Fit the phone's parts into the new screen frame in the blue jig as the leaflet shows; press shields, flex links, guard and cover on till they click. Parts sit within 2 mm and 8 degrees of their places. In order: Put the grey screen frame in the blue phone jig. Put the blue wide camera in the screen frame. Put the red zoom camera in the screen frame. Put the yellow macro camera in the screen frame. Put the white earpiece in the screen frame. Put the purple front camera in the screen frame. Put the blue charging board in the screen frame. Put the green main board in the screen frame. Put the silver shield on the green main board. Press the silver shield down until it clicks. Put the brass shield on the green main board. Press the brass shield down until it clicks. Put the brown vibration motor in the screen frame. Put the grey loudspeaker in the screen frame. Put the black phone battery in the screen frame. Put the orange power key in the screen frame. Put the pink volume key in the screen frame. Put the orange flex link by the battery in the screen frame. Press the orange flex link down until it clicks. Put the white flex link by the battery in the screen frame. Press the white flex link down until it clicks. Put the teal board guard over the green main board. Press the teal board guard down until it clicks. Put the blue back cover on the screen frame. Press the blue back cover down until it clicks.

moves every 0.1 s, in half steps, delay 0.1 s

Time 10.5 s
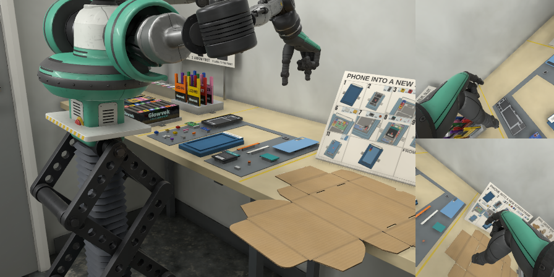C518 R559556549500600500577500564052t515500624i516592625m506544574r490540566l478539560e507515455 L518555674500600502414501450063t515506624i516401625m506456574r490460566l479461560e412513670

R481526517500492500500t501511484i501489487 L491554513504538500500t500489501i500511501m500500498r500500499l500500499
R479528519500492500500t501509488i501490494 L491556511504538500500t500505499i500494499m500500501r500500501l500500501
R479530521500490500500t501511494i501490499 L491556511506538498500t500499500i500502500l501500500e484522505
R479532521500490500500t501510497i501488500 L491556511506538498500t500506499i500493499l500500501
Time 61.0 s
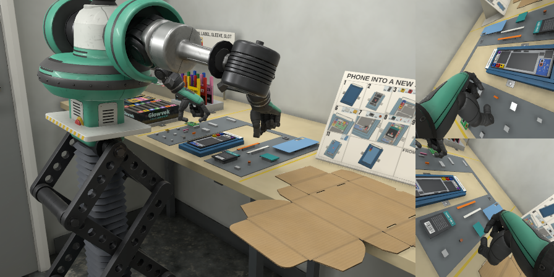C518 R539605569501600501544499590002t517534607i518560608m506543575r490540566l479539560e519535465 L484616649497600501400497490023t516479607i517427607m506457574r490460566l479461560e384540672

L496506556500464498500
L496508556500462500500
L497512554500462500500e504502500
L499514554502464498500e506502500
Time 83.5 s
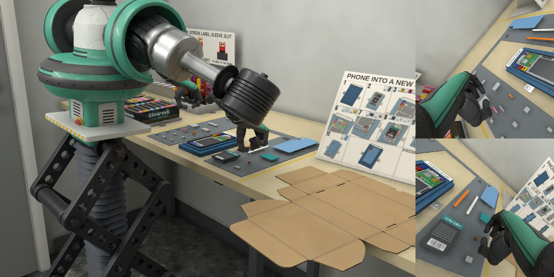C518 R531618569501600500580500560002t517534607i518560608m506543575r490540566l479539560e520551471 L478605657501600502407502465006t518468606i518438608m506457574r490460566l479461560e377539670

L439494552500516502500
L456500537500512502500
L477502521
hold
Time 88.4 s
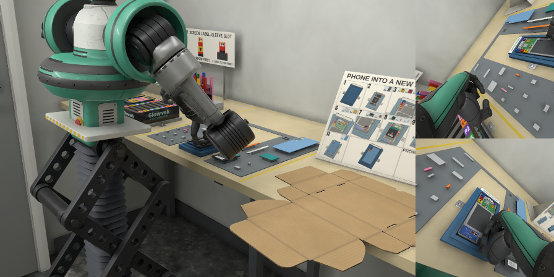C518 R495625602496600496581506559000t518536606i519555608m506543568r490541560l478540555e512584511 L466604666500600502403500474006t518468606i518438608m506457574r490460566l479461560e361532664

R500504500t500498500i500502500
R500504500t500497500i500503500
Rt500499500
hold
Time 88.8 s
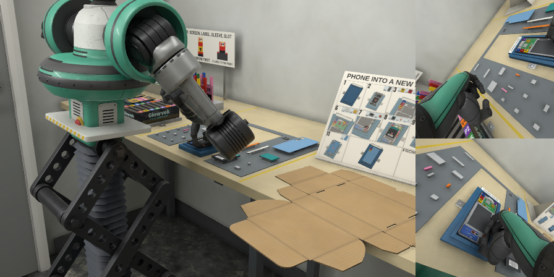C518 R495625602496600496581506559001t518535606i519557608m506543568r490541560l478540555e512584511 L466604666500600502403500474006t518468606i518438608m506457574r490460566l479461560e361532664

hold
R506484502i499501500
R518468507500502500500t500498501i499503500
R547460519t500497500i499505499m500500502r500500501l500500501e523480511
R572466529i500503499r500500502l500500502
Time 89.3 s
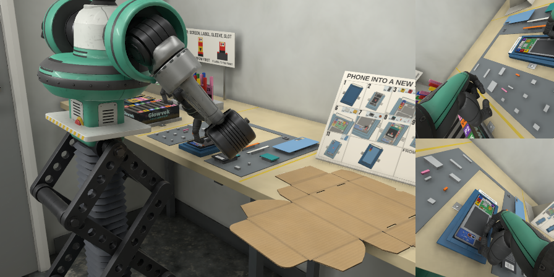C518 R498622603496600496581506558003t518534606i518560608m506543568r490541560l478540555e512584512 L466604666500600502403500474006t518468606i518438608m506457574r490460566l479461560e361532664

R592474536502502498500t500498500m500500505r500500503
R598484536m500500502r500500503l500500502
R600490536502502498500m500500502
R598494538m500500502r500500502l500500502e523478519
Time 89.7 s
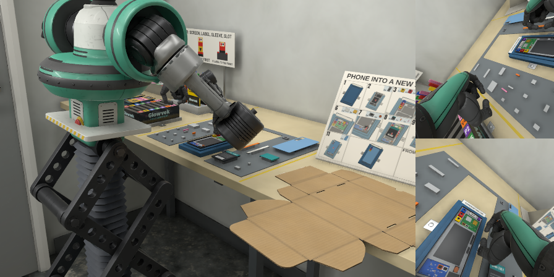C518 R516617610496600497582505557006t518532606i518562607m506543572r490541564l478540557e518579514 L466604666500600502403500474006t518468606i518438608m506457574r490460566l479461560e361532664

R598496538502502498500e521478523
R598500538e516480525
R598502538502502496500m500501501r500499501l500499501e512482529
R598504540l501499501e510482533
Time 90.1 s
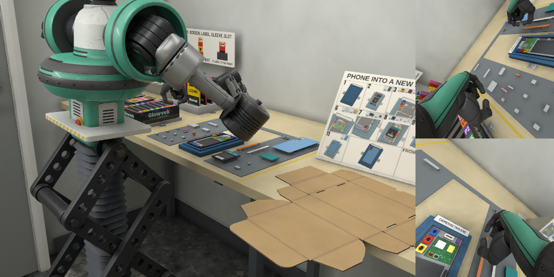C518 R536617618496600497582505557006t518532606i518562607m506543574r490541565l478540559e521575519 L466604666500600502403500474006t518468606i518438608m506457574r490460566l479461560e361532664

R596508538l501499501e508482539
R596510538502502498500e505482542
R596516538e503484546
R590520536504502496500e501484550
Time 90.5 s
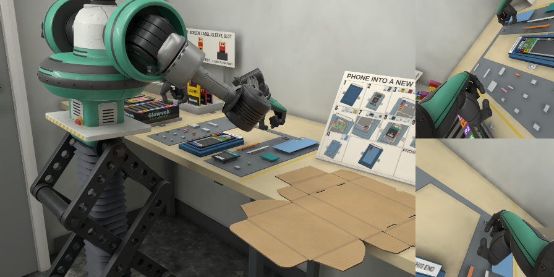C518 R558619627497600498583504556006t518532606i518562607m506544574r490540566l479539560e523570530 L466604666500600502403500474006t518468606i518438608m506457574r490460566l479461560e361532664

R570522528
R549518519
R523514509
R508504504
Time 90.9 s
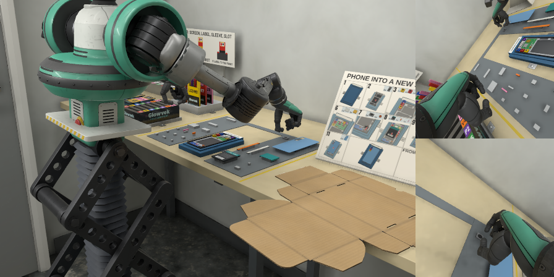C518 R569623631498600499583502555006t518532606i518562607m506544574r490540566l479539560e523568536 L466604667500600502403500474006t518468606i518438608m506457574r490460566l479461560e361532664

hold
R500500500
R500504500
R500518498500504500500
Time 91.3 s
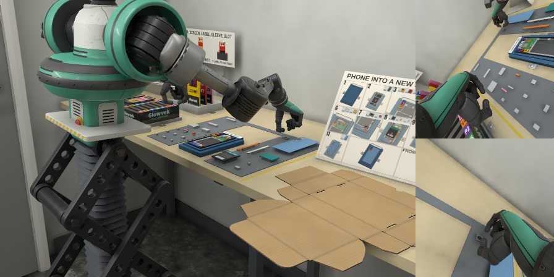C518 R569623631498600500583502555006t518532606i518562607m506544574r490540566l479539560e523567537 L466604666500600502403500474006t518468606i518438608m506457574r490460566l479461560e361532664

R498530500500506500500
R500532500500506500500
R500522500
R500512500
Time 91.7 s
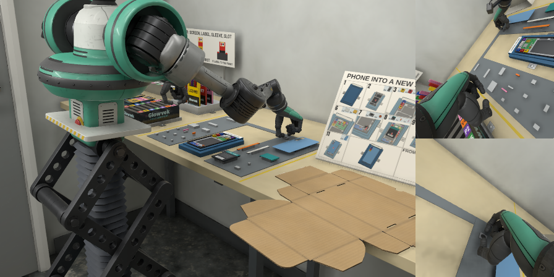C518 R569629631498600500585502552006t518532606i518562607m506544574r490540566l479539560e521569538 L466604666500600502403500474006t518468606i518438608m506457574r490460566l479461560e361532664

hold
hold
Rt500503500i500498500
Rt500505500i500496500
Ri500496500
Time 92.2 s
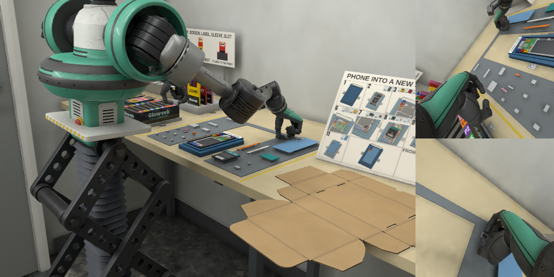C518 R569630631498600500585502552005t518533606i518562607m506544574r490540566l479539560e521569539 L466604666500600502403500474006t518468606i518438608m506457574r490460566l479461560e361532664

Ri500495500
Rt500499499i500499499
Rt501501498i501497498m500500497r500500498l500500498
Rr500500497
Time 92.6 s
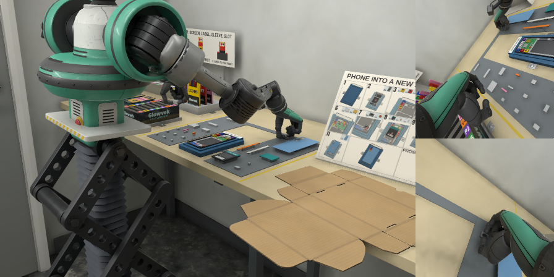C518 R569629631498600500585502552002t517534606i518559608m506544574r490540566l479539560e521569539 L466604666500600502403500474006t518468606i518438608m506457574r490460566l479461560e361532664

Rt500503499i500497499m500500497l501500497
Ri500497499m500500497r500500497
Rm500500497r500500497l501500498
Rt500504499m500500497l500500498
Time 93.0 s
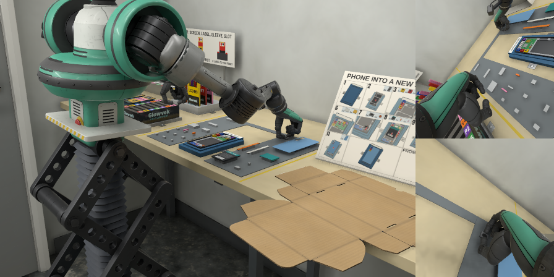C518 R569629631498600500585502552002t518534606i518559607m506544569r491540562l479539556e521569539 L466604666500600502403500474006t518468606i518438608m506457574r490460566l479461560e361532664

R498498498m500500497r500500497l500500498
R492486496
R481470491m500500497r499501498l500501498
R451464481
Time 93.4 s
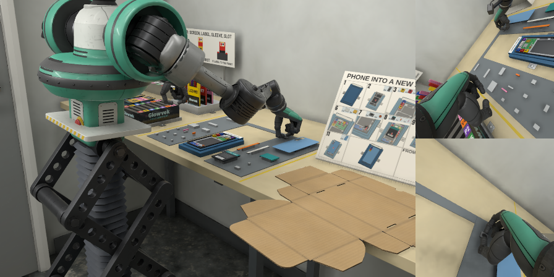C518 R567627631498600500585502552002t518534606i518559608m506544566r490540559l479540554e521569536 L466604666500600502403500474006t518468606i518438608m506457574r490460566l479461560e361532664

R422470469500498500500
R404478462500496500500i501496498m500501499r500501499l500501499e502518440
R400484458e500516444
R400490458498498500500e495516452
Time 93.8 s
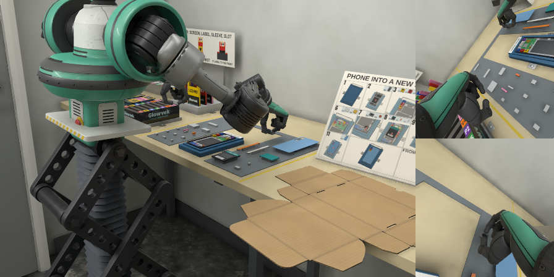C518 R553622625499600500584500554002t518534607i518559608m506544564r490541558l478541553e522572528 L466604666500600502403500474006t518468606i518438608m506457574r490460566l479461560e361532664

R400494460498496502500t500504498r500502499e491518457
R398496460e488518463
R398498460e486518467
R398500458498498500500e484518471
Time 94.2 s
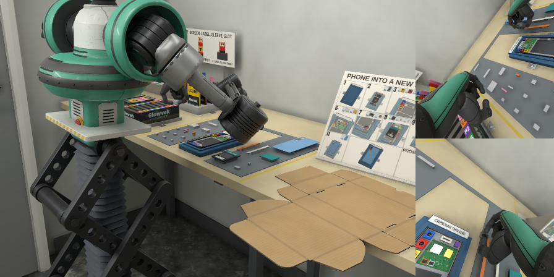C518 R533620616499600500583501555003t518534607i519559608m506545564r490543557l478541552e520576518 L466604666500600501403500474006t518468606i518438608m506457574r490460566l479461560e361532664

R398502460498496500500e484518475
R398504460e481518479
R398504460500496502500
R400504460
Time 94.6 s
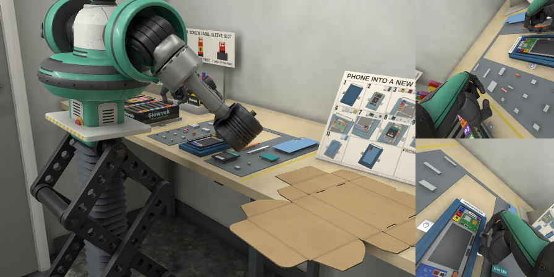C518 R513621608500600499582500557003t517534607i519559608m506545564r490543557l478541552e517579513 L466604666500600502403500474006t518468606i518438608m506457574r490460566l479461560e361532664

R404508460
R422508469498498500500
R445508479
R471504490
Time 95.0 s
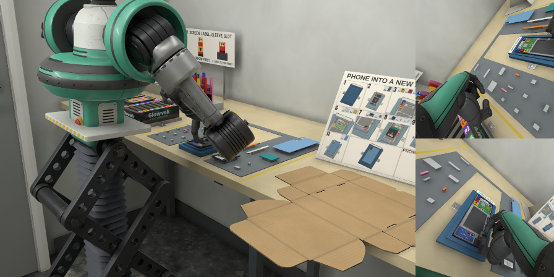C518 R495622601500600499581500558003t517534607i519559608m506545564r490543557l478541552e512584510 L466604666500600502403500474006t518468606i518438608m506457574r490460566l479461560e361532664

hold
R500500500
hold
hold
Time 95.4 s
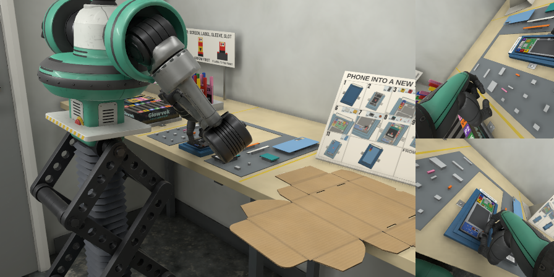C518 R493623600500600499581501558003t517534607i519559608m506545564r490543557l478541552e510585510 L466604666500600502403500474006t518468606i518438608m506457574r490460566l479461560e361532664

hold
R500506498
R498510498t501503498i500497499e504498498
R498510498t500501500i500499500
Rt500499500i500501500
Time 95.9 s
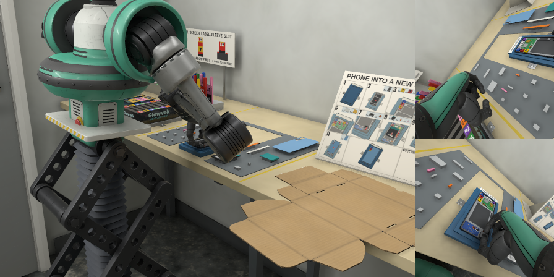C518 R493624600500600499581501558003t518534606i518559608m506545564r490543557l478541552e511585509 L466604666500600502403500474006t518468606i518438608m506457574r490460566l479461560e361532664

R500502500t500498500i500502500
Rt500497500i500503500
Rt500498500m500499502r500500502l500500502
hold
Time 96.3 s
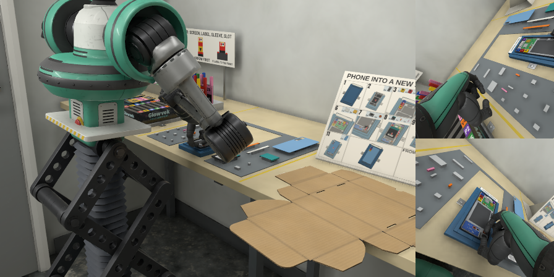C518 R493624600500600499581501558006t518532606i518562608m506545565r490543558l478541553e511585509 L466604666500600502403500474006t518468606i518438608m506457574r490460566l479461560e361532664

R500498498
R500486498500496500500m500500501r500499501l500499500
R502474496500490500500t500497500i500503500m500500503r500499501l500499501
R506472494500480500500t499492501i498508500m500500505r500500502l500500502
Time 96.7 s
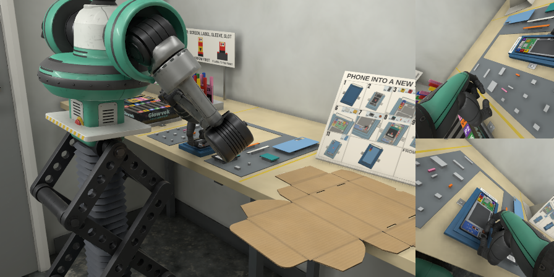C518 R493622599500600499579501561007t518531606i518563608m506544567r490542560l478540554e512584509 L466604666500600502403500474006t518468606i518438608m506457574r490460566l479461560e361532664

R511478491500470500500t499487502i498513500m500500506r500500503l500500502
R515482487500464500500t498485504i497516504r500500503
R515486485500462500500t497486507i498514507m500500503l500500502
R515490485500462500500t498492505r500500502
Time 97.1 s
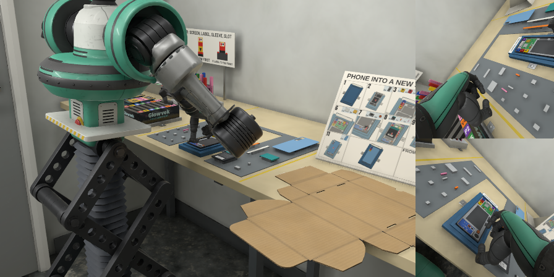C518 R495618598500600499566501575029t516517610i516578611m506544573r490542563l478540556e516580504 L466604666500600502403500474006t518468606i518438608m506457574r490460566l479461560e361532664

R517490485502462500500t499495503
R519492485500462500500t499498501l501500501
R517496483500462500500t500499501r500499501
R517498483500462502500
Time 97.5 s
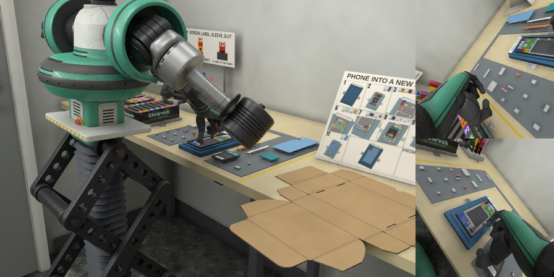C518 R498617595501600499543501590038t514510614i515584615m506544574r490542564l478541558e521571495 L466604666500600502403500474006t518468606i518438608m506457574r490460566l479461560e361532664

R519498483500464502500t501500500r500499501l500499501
R519498483500464500500r500499501
R519500483500462500500
R517502483500462500500
